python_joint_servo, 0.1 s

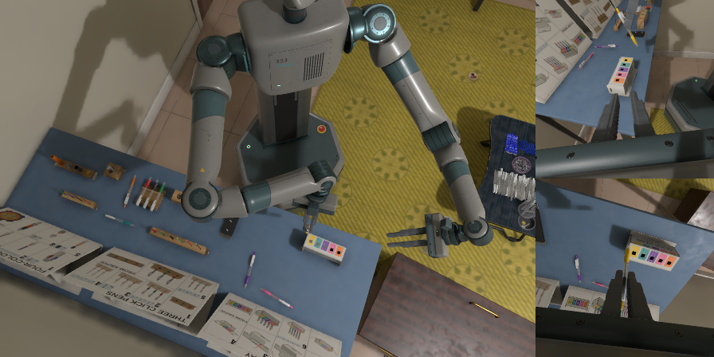R joints 86 22 -95 117 -114 99 -57, 561 -89 191, 31 -18 -93, 47 88 -1, 9. L joints 49 26 -25 65 94 -103 99, 666 161 177, -21 -79 -58, -97 26 0, 20. Torso joints 761. Base. Camera 847 -242 1552, -33 4 -94, 23 97 -4
right.servo_j([1.494, 0.382, -1.660, 2.049, -1.989, 1.722, -0.989])
right.gripper.move(0.009)
left.servo_j([0.859, 0.446, -0.438, 1.131, 1.636, -1.792, 1.731])
left.gripper.move(0.020)
torso.move(0.761)
base.move(0.000, 0.000, 0.000)

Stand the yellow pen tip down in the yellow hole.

right.servo_j([1.558, 0.183, -1.883, 2.026, -2.140, 1.853, -0.671])
right.gripper.move(0.000)
left.servo_j([0.859, 0.445, -0.437, 1.131, 1.635, -1.793, 1.733])
